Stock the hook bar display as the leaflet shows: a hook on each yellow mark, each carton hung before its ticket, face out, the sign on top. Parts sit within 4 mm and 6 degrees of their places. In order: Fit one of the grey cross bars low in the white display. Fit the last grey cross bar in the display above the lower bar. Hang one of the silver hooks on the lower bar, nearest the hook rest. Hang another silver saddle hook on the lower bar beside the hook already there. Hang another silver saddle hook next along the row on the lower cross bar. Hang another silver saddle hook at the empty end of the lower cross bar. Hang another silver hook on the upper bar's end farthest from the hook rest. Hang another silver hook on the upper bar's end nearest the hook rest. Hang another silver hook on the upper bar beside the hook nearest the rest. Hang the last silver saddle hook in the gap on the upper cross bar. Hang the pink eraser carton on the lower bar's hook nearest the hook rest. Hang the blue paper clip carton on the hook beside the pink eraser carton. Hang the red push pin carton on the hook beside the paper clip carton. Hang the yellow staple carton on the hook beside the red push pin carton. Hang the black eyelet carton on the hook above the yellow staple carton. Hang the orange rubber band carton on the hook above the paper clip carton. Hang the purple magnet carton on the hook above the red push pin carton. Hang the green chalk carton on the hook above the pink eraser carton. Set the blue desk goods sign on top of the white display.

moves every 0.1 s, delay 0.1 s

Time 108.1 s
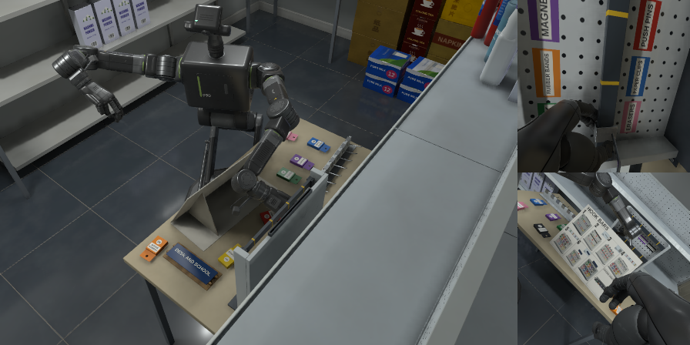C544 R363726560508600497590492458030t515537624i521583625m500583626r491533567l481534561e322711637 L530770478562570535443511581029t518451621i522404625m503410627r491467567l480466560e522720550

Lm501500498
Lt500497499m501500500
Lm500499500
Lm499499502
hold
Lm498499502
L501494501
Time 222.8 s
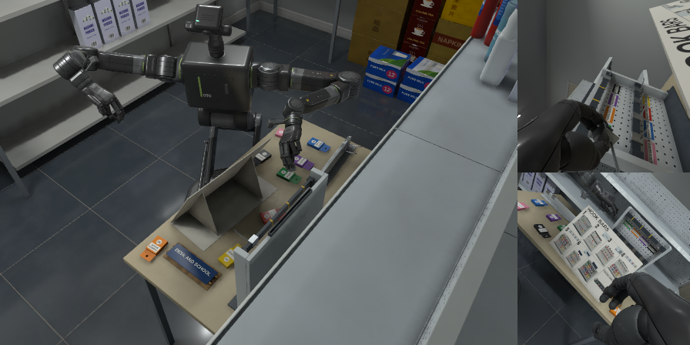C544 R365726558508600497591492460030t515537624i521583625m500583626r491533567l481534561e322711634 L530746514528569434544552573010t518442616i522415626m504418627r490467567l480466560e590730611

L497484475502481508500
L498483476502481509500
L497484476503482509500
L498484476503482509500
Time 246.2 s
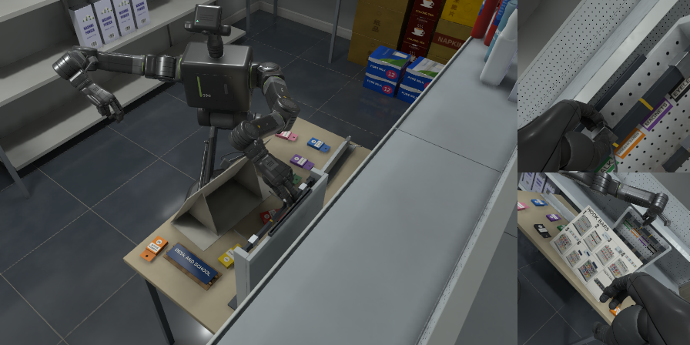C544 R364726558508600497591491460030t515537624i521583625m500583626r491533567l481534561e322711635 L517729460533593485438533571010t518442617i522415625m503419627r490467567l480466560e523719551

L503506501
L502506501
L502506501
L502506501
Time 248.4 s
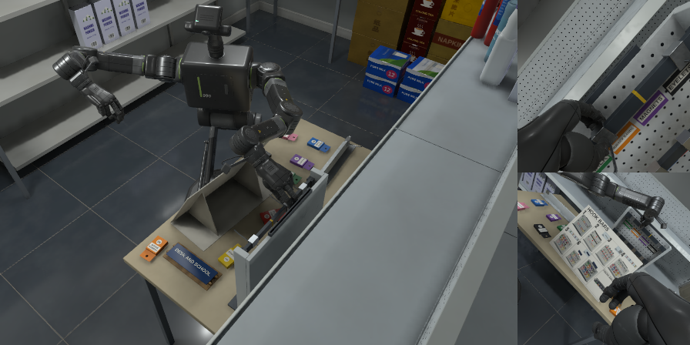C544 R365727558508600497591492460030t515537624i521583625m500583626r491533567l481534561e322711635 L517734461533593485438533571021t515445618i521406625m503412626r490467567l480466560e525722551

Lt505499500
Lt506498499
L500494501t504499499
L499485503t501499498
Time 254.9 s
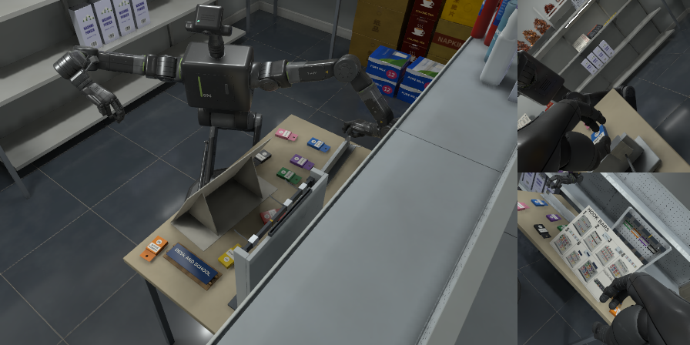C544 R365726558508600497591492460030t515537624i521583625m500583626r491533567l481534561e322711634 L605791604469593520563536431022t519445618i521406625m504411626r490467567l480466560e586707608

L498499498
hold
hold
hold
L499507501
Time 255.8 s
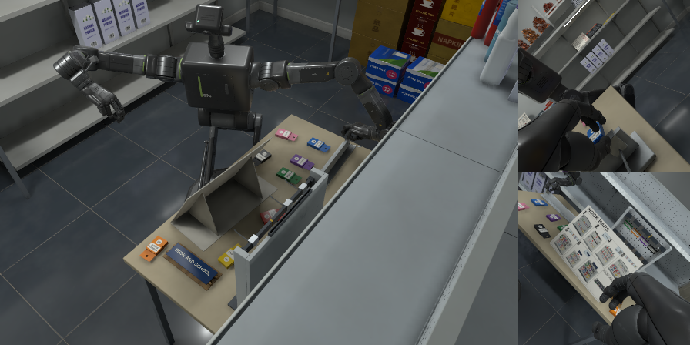C544 R365726558508600497591492460030t515537624i521583625m500583626r491533567l481534561e322711634 L604796603469593520563536431022t519445618i521406625m504411626r490467567l480466560e587710608

L499512500
L499507500500500499500t499501499
Lt498503500
Lt498504500
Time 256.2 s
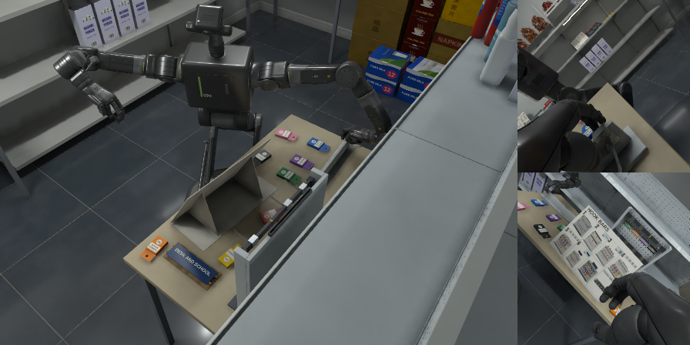C544 R365726558508600497591492460030t515537624i521583625m500583626r491533567l481534561e322711634 L604801603470593520563535431022t518446618i521406625m504411626r490467567l480466560e588714609

Lt499500500
Lt501498500
Lt503491496i500510501m499508500
Lt503492496
Lt503491495i500510501m500508500
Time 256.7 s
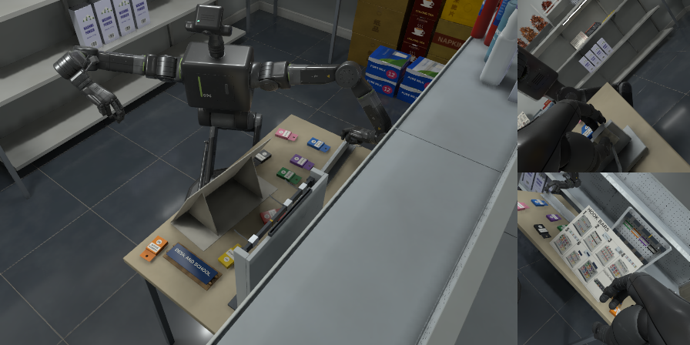C544 R365726558508600497591492460030t515537624i521583625m500583626r491533567l481534561e322711634 L604801603470593520563535431020t518445618i521408626m504412626r490467567l480466560e588714609

Lt502490493i500510500m500507500
Lt502489493i500510500m500507500
Lt501488493m500508500
Lt501485491m500507499
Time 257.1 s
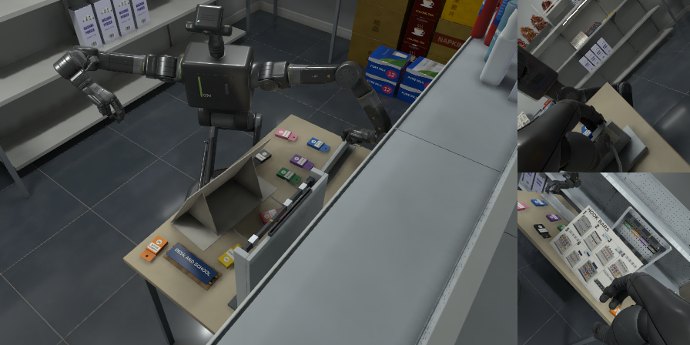C544 R365726558508600497591492460030t515537624i521583625m500583626r491533567l481534561e322711634 L604801603470593520563535431010t520443616i522415626m504419626r490467567l480466560e588714609

Lt500484490
Lt500483490
Lt499483489
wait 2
L499487500
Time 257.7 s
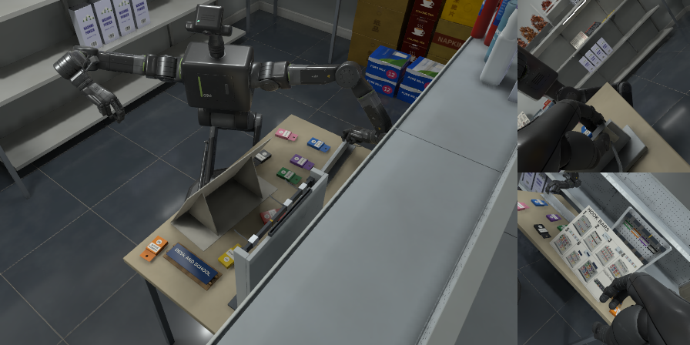C544 R365726558508600497591492460030t515537624i521583625m500583626r491533567l481534561e322711634 L604801603470593520563535431010t519441617i521414626m503419627r490467567l480466560e588714609

L499476500
L498470499499500500500
L496471498497499500500
L492477496491496499500
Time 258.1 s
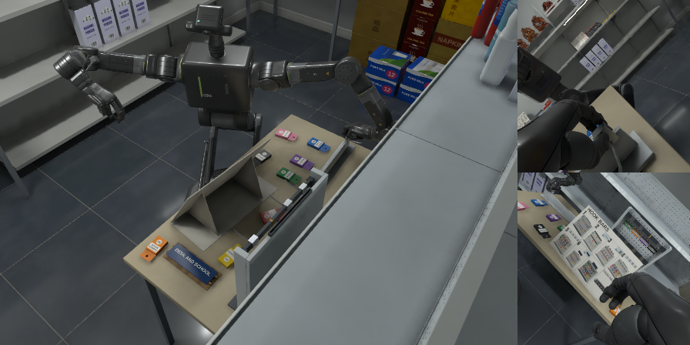C544 R365726558508600497591492460030t515537624i521583625m500583626r491533567l481534561e322711634 L604794603470593520563535430010t519441617i521414626m503419627r490467567l480466560e586708608

L489483493486494497500
L486487490484492497500e489468511
L485487487483490497500
L485487484483489497500
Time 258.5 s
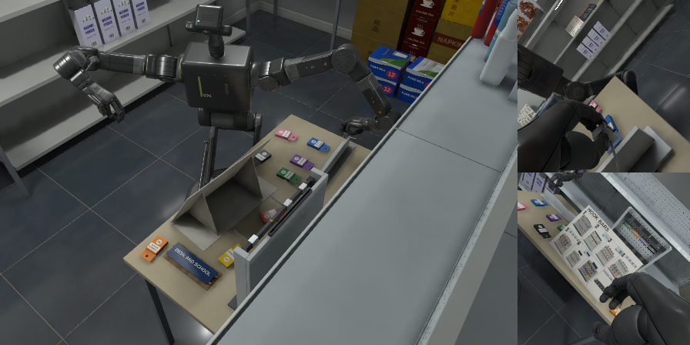C544 R365726558508600497591492460030t515537624i521583625m500583626r491533567l481534561e322711634 L601787600472596502569521431010t518441616i521414626m503418627r490467567l480466560e582696611

L484488482482489498500
L483488480483489498500
L482489478484488498500
L481489474484487499500
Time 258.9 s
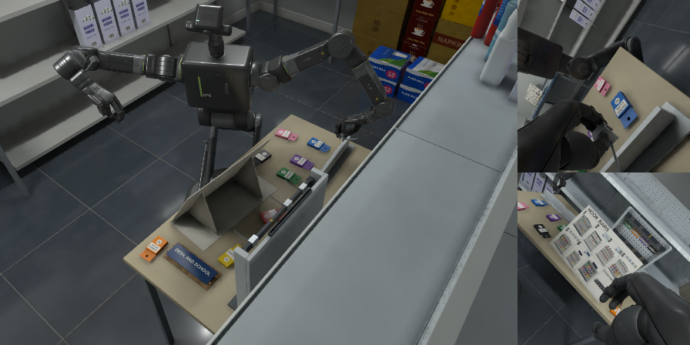C544 R365726558508600497591492460030t515537624i521583625m500583626r491533567l481534561e322711634 L595783592477594475579503439010t518441616i521414626m503418627r490467567l480466560e578686619

L480489472484487499500
L479489470485487500500
L478490468486486501500
L477490466487485502500
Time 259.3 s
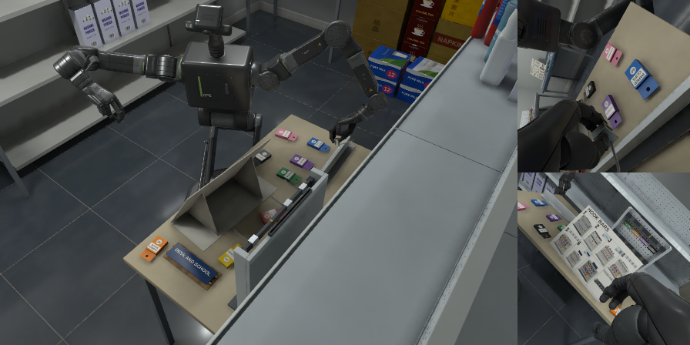C544 R365726558508600497591492460030t515537624i521583625m500583626r491533567l481534561e322711634 L587778580486587452589490455010t518441616i521414626m503418627r490467567l480466560e575680627

L476490464487484502500
L474490462487484503500e497498513
L471491460488484504500
L470491460489484505500
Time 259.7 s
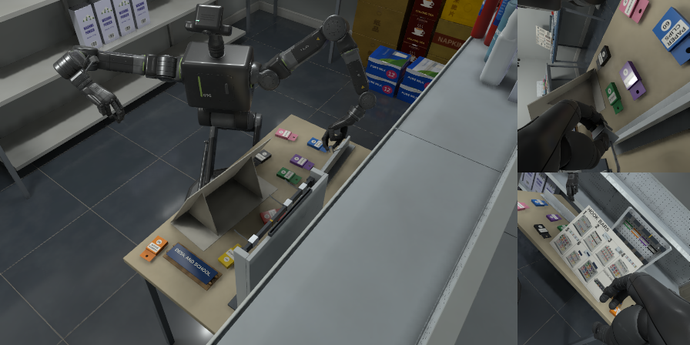C544 R365726558508600497591492460030t515537624i521583625m500583626r491533567l481534561e322711634 L578774566496576435597487477010t518441616i521414626m503418627r490467567l480466560e574678633

L468490458489484507500
L466490458490484509500
L464490459491484510500
L462489461492485511500
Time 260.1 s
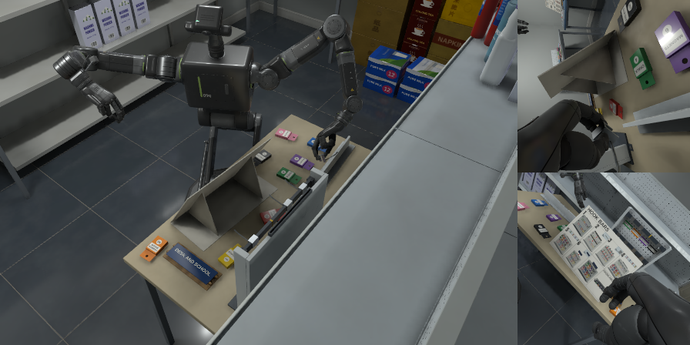C544 R365726558508600497591492460030t515537624i521583625m500583626r491533567l481534561e322711634 L566771549505567426600494501010t518441616i521414626m503418627r490467567l480466560e577682637

L460489463493486512500
L459488466493488513500
L460489471494489513500
L465490478495491512500
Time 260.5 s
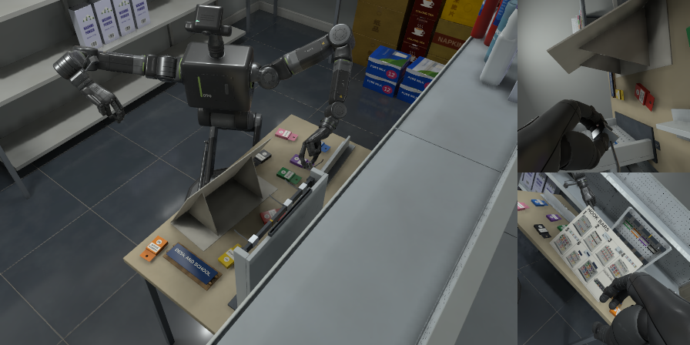C544 R365726558508600497591492460030t515537624i521583625m500583626r491533567l481534561e322711634 L551766534510561421597511521010t518441616i521414626m503418627r490467567l480466560e584695638

L472492484496494510500
L483495491
L492498497499499502500
hold
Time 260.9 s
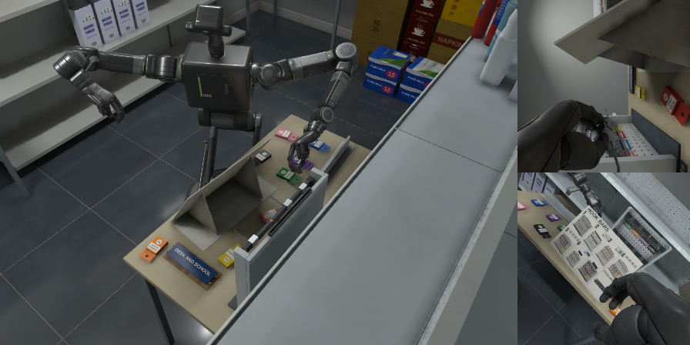C544 R365726558508600497591492460030t515537624i521583625m500583626r491533567l481534561e322711634 L540763528510558419593524529010t518441616i521414626m503418627r490467567l480466560e591713637

L500499500
hold
hold
B501499502
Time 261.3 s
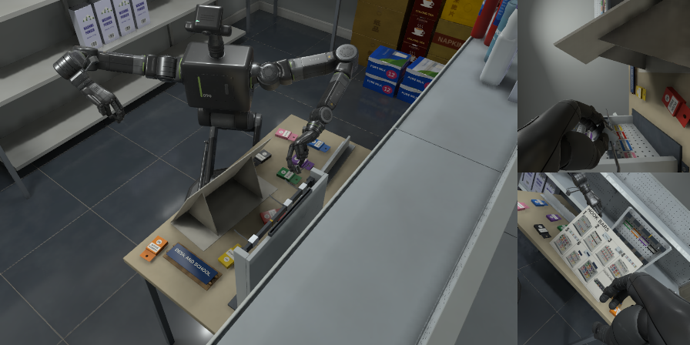C544 R365726558508600497591492460030t515537624i521583625m500583626r491533567l481534561e322711634 L539763528510558419592525529010t518441616i521414626m503418627r490467567l480466560e591714637

B504494509
B507487518
B512480528
B516474538
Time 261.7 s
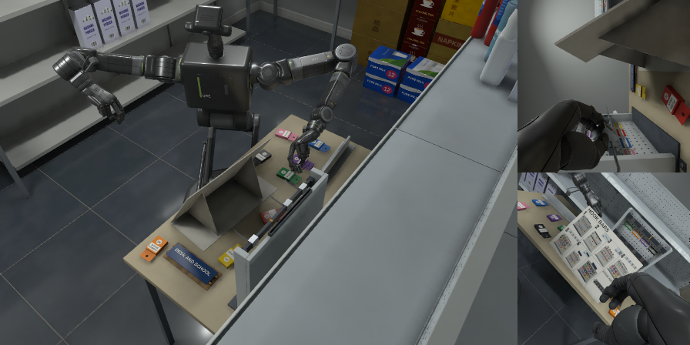C544 R366726555507600497592492462030t515537624i521583625m500583626r491533567l481534561e319711630 L541763529512558419592525532010t518441616i521414626m503418627r490467567l480466560e589714640

B520468547
B524463554
B527459560
B529455566
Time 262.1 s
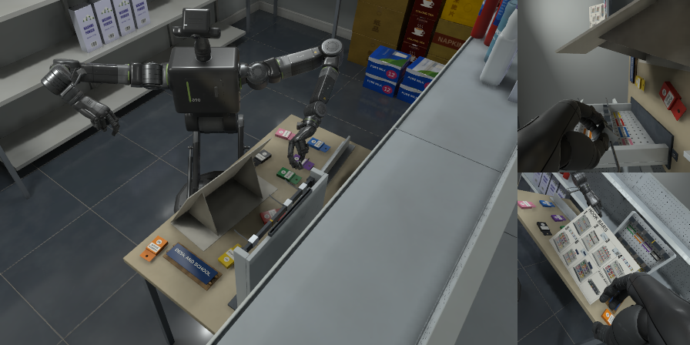C544 R364726536508600498596492475030t515537624i521583625m500583626r491533567l481534561e309711604 L541763534523558422586525544010t518441616i521414626m503418627r490467567l480466560e574714651

B532451573
B534449576
B536448578
B536447580
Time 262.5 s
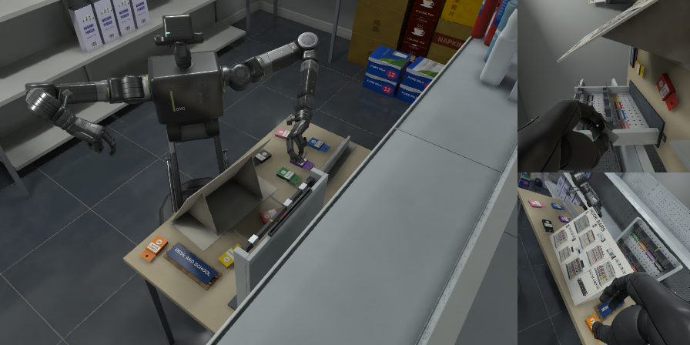C544 R368726508508600500600492496030t515537624i521583625m500583626r491533567l481534561e300711562 L542763544539558428575525561010t518441616i521414626m503418627r490467567l480466560e549714664

B537446581
B536446579
B536447578
B534450575
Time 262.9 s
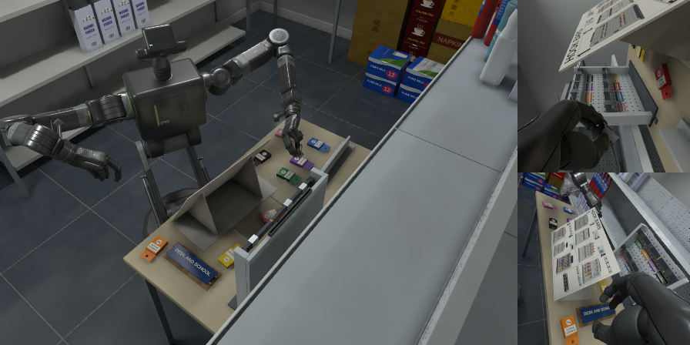C544 R380726476508600502598492520030t515537624i521583625m500583626r491533567l481534561e301711513 L540763553555558440558525577010t518441616i521414626m503418627r490467567l480466560e518714672

B532452572
B528457564
B526460559
B523465552
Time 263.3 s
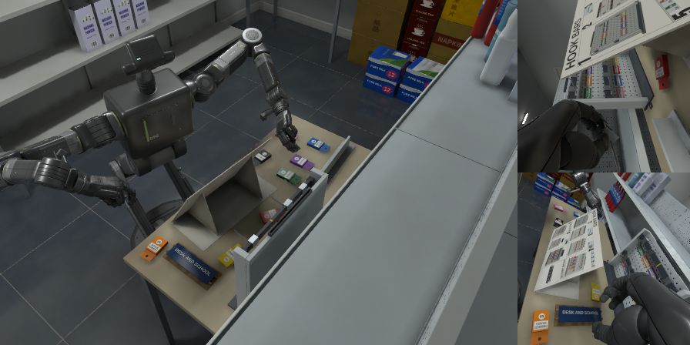C544 R396727451508600504591491540030t515537624i521583625m500583626r491533567l481534561e311711471 L536763561567558453540525588010t518441616i521414626m503418627r490467567l480466560e489714673

B519470544
B515476535
B510483525
B506489516
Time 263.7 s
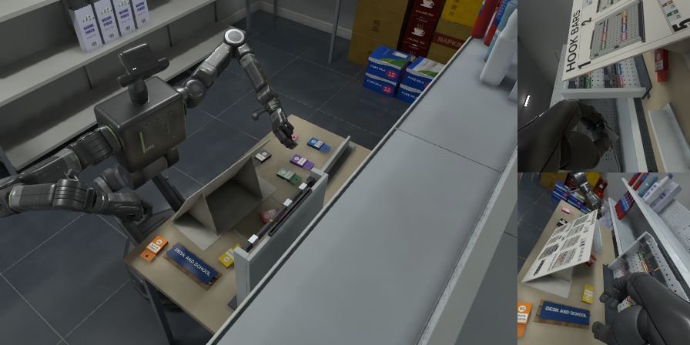C544 R410727438507600505585492552030t515537624i521583625m500583626r491533567l481534561e323711446 L533763565573558463528524593010t518441616i521414626m503418627r490467567l480466560e472714670

hold
hold
hold
hold
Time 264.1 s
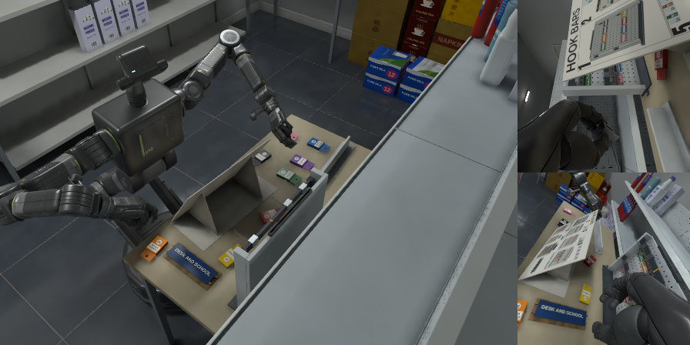C544 R413726436507600505583492555030t515537624i521583625m500583626r491533567l481534561e325711441 L533763567574558465525525594010t518441616i521414626m503418627r490467567l480466560e468714669

hold
hold
L501489489496499502500
L503478479491497504500
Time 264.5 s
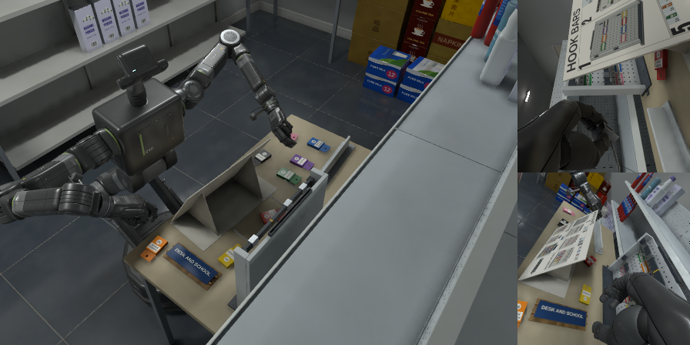C544 R413726436507600505583492555030t515537624i521583625m500583626r491533567l481534561e325711441 L533763567574558465525525594010t518441616i521414626m503418627r490467567l480466560e468714669

L503467468487496507500
L502462462486495508500
L499460458488495510500
L496461456490495510500
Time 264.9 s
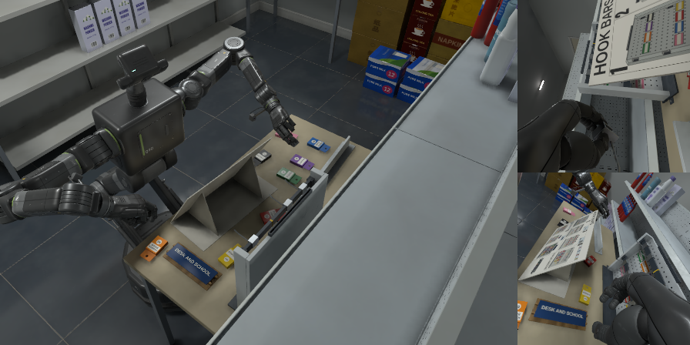C544 R413726436507600505583492555030t515537624i521583625m500583626r491533567l481534561e325711441 L533752556571558460518540590010t518441616i521414626m503418627r490467567l480466560e474723667

L492464455492496511500
L490465453493497511500
L488468453495498512500
L486470452497498512500e541507447
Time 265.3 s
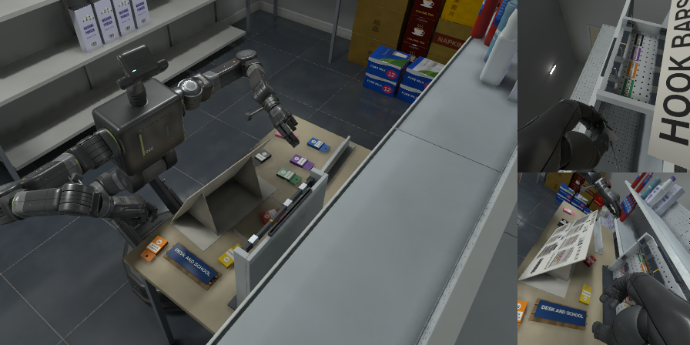C544 R413726436507600505583492555030t515537624i521583625m500583626r491533567l481534561e325711441 L531738538564564457506552585010t518441616i521414626m503418627r490467567l480466560e489731655

L482473451500499513500
L480476450501499513500
L479479449501500513500
L479482449502500513500
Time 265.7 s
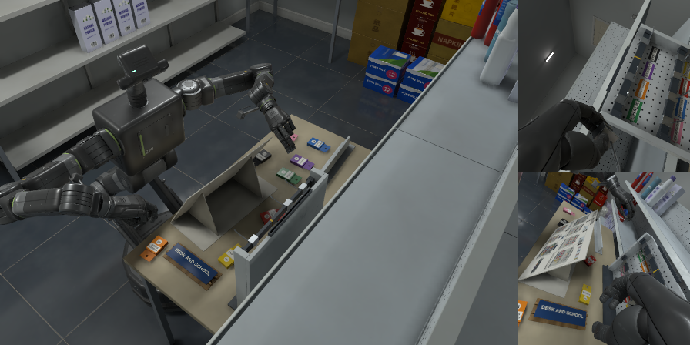C544 R413726436507600505583492555030t515537624i521583625m500583626r491533567l481534561e325711441 L524728518552574457495553584010t518441616i521414626m503418627r490467567l480466560e505733633

L478485449502499513500
L478488449502499513500e510486437
L478491448502498512500e504484438
L478493448502497511500
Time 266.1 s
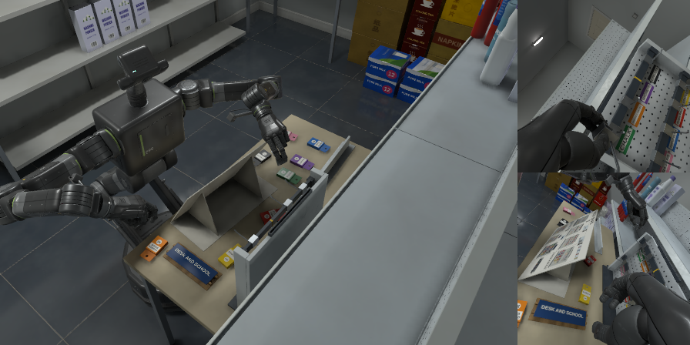C544 R413727436507600505583492555030t515537624i521583625m500583626r491533567l481534561e325711441 L515723497538583460484549586010t518441616i521414626m503418627r490467567l480466560e512729606

L479496447502495510500
L481499447502492509500
L483501445502490508500
L486503445501487507500
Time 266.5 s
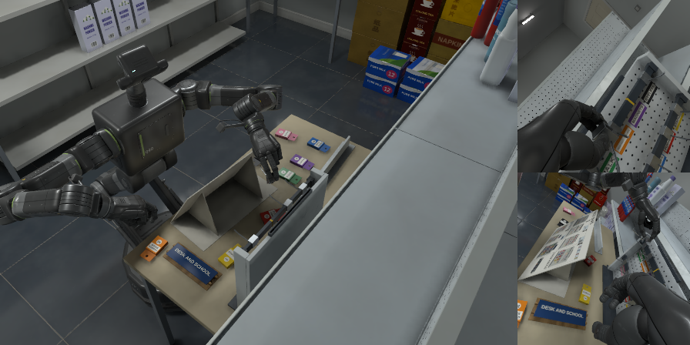C544 R413727436507600505583492555030t515537624i521583625m500583626r491533567l481534561e325711441 L506722476527590465472542586010t518441616i521414626m503418627r490467567l480466560e510723581

L489504447501484505500e473486440
L492505450501483503500e469486444
L495504458501484501500e468486451
L498504470501487500500
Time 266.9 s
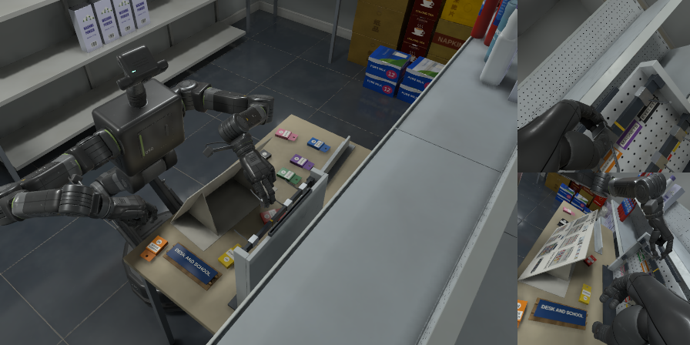C544 R413727436507600505583492555030t515537624i521583625m500583626r491533567l481534561e325711441 L501724454526593473452536580010t518441616i521414626m503418627r490467567l480466560e499718557

L500501485500492500500
hold
hold
hold
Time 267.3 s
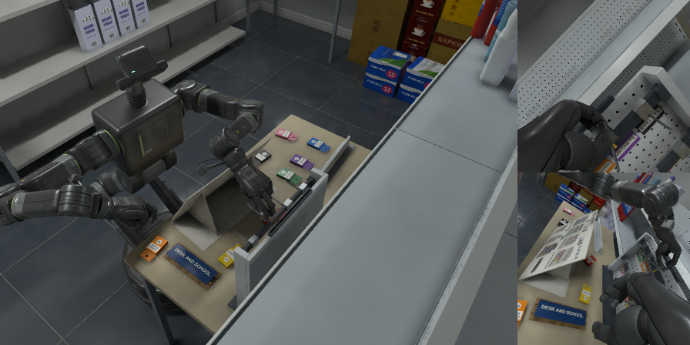C544 R413727436507600505583492555030t515537624i521583625m500583626r491533567l481534561e325711441 L500725445528593478442535574010t518441616i521414626m503418627r490467567l480466560e492716547

L500499501
L500499500500499499500
L502500500501499500500
L505501500501498500500
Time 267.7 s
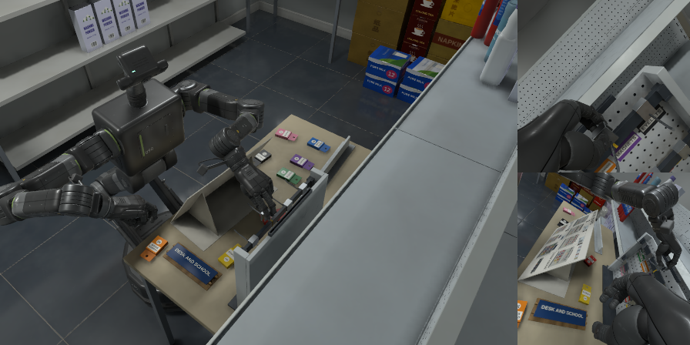C544 R413726436507600505583492555030t515537624i521583625m500583626r491533567l481534561e325711441 L501725445529593478442535573010t518441616i521414626m503418627r490467567l480466560e492716547

L506501500501498500500
L505501500501498500500
L505500500
L505500499501499500500
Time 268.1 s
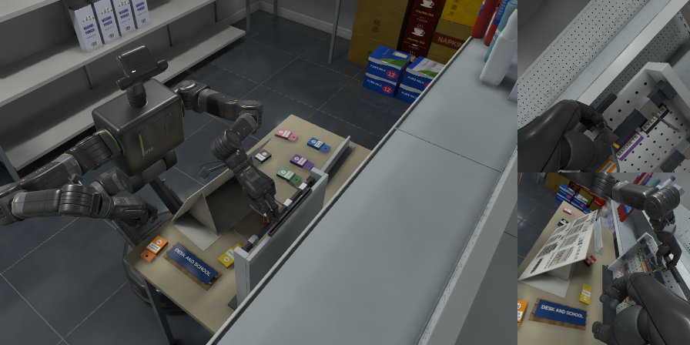C544 R413727436507600505583492555030t515537624i521583625m500583626r491533567l481534561e325711441 L503726445529594480440534572010t518441616i521414626m503418627r490467567l480466560e491716546

L505502499501499500500
L504503499
L503504500
L503505500
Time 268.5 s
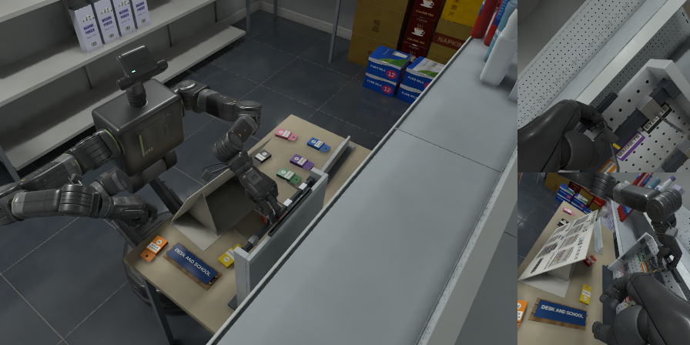C544 R413726436507600505583492555030t515537624i521583625m500583626r491533567l481534561e325711441 L504727444529594482439533572010t518441616i521414626m503418627r490467567l480466560e490716545

L503507501
L502508501t503485490
L502508501t504485490
L502507501
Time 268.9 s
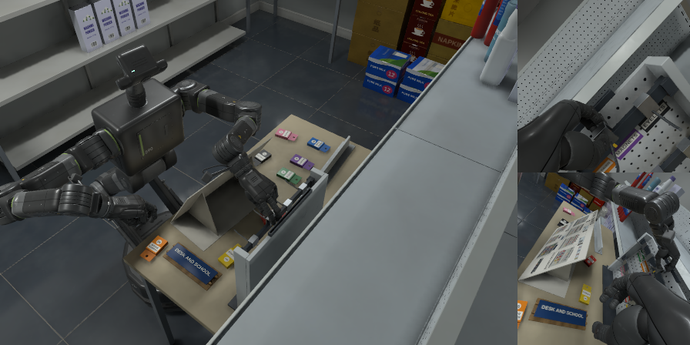C544 R412726436507600505583492555030t515537624i521583625m500583626r491533567l481534561e325711441 L504729444529594482439533572010t518441616i521414626m503418627r490467567l480466560e490717545

L502506502
L501506502
L501506502
L501504502
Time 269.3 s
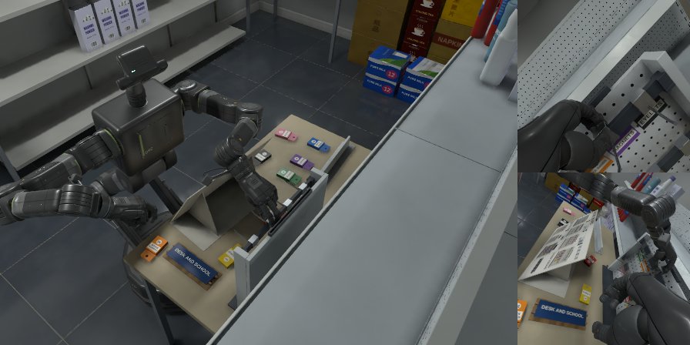C544 R413727436507600505583492555030t515537624i521583625m500583626r491533567l481534561e325711441 L504732444529594482439533572010t520441617i522414626m503418627r490467567l480466560e491719545

hold
hold
L501498504
L502496505
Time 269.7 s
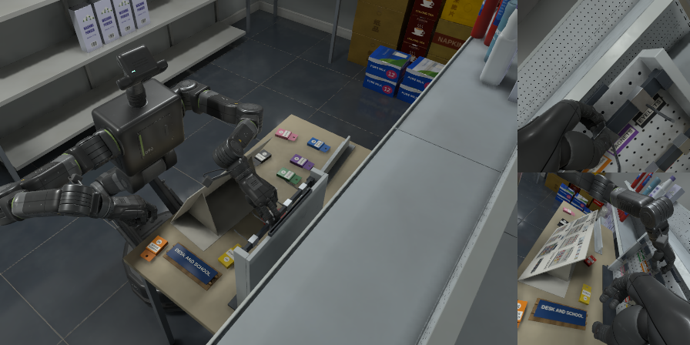C544 R413726436507600505583492555030t515537624i521583625m500583626r491533567l481534561e325711441 L504733444529594482439533572010t520441617i522414626m503418627r490467567l480466560e491719545

L502497505
L501499504
L501501503
hold
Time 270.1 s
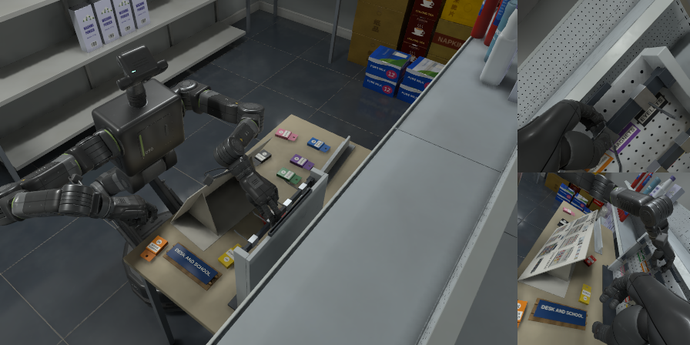C544 R413726436507600505583492555030t515537624i521583625m500583626r491533567l481534561e325711441 L505733445529594482439533572009t520441617i522414626m503418627r490467567l480466560e492719546

hold
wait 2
Lt499503501i500494500m500493500
Lt499504502i500492499m500491500
Lt498506503i500490499m500490500
